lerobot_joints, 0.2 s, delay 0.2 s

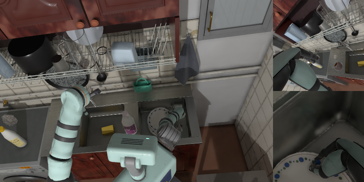R joints 28 22 121 35 10 -55 32, 327 -582 789, 75 39 -54, -13 -72 -69, 3, tips 14 31 104, 17 46 106, 3 46 103. L joints 164 37 -94 58 -103 132 -172, 281 -9 1706, 0 0 -100, -100 0 0, 81, tips 13 10 103, 18 -89 104, 3 -89 105. Torso joints 460. Camera -302 108 2485, 47 -33 -82, -72 -68 -14
{"right_j1.pos": 28.3, "right_j2.pos": 21.9, "right_j3.pos": 121.1, "right_j4.pos": 34.6, "right_j5.pos": 9.7, "right_j6.pos": -54.8, "right_j7.pos": 31.6, "right_grip.pos": 3, "right_thumb_x.pos": 13.9, "right_thumb_y.pos": 30.6, "right_thumb_z.pos": 103.9, "right_index_x.pos": 17.4, "right_index_y.pos": 45.9, "right_index_z.pos": 106.5, "right_middle_x.pos": 2.6, "right_middle_y.pos": 46.0, "right_middle_z.pos": 103.3, "left_j1.pos": 163.8, "left_j2.pos": 37.4, "left_j3.pos": -94.1, "left_j4.pos": 57.9, "left_j5.pos": -102.9, "left_j6.pos": 132.2, "left_j7.pos": -172.4, "left_grip.pos": 100, "left_thumb_x.pos": 12.7, "left_thumb_y.pos": 10.3, "left_thumb_z.pos": 103.3, "left_index_x.pos": 17.8, "left_index_y.pos": -89.0, "left_index_z.pos": 104.3, "left_middle_x.pos": 3.4, "left_middle_y.pos": -89.5, "left_middle_z.pos": 105.3, "t1.pos": 459.8}

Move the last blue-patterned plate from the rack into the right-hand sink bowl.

{"right_j1.pos": 30.1, "right_j2.pos": 19.4, "right_j3.pos": 120.6, "right_j4.pos": 40.6, "right_j5.pos": 10.1, "right_j6.pos": -55.4, "right_j7.pos": 30.3, "right_grip.pos": 52, "right_thumb_x.pos": 12.9, "right_thumb_y.pos": 11.1, "right_thumb_z.pos": 103.7, "right_index_x.pos": 17.3, "right_index_y.pos": 72.1, "right_index_z.pos": 102.2, "right_middle_x.pos": 2.5, "right_middle_y.pos": 67.0, "right_middle_z.pos": 104.5, "left_j1.pos": 163.8, "left_j2.pos": 37.4, "left_j3.pos": -94.1, "left_j4.pos": 57.9, "left_j5.pos": -102.9, "left_j6.pos": 132.2, "left_j7.pos": -172.4, "left_grip.pos": 100, "left_thumb_x.pos": 12.7, "left_thumb_y.pos": 10.2, "left_thumb_z.pos": 103.3, "left_index_x.pos": 17.8, "left_index_y.pos": -89.0, "left_index_z.pos": 104.3, "left_middle_x.pos": 3.4, "left_middle_y.pos": -89.5, "left_middle_z.pos": 105.3, "t1.pos": 459.8}
